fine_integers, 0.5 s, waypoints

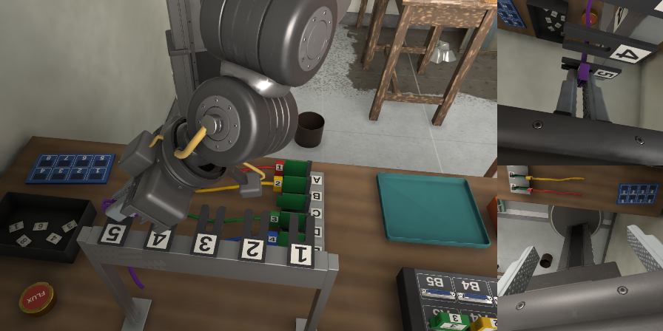R 299 -111 506, 0 0 -100, 0 -100 0, 110. L 591 -180 298, -24 -66 -71, 94 -33 0, 9. Camera 881 -91 660, -65 14 -74, 21 98 0
29929,-11112,50615,-31413,15,22,11000,59091,-18041,29812,20883,14779,-8611,895

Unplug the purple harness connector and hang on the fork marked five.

29921,-11051,50620,-31416,21,0,11000,59065,-18043,29796,20983,14728,-8523,2395
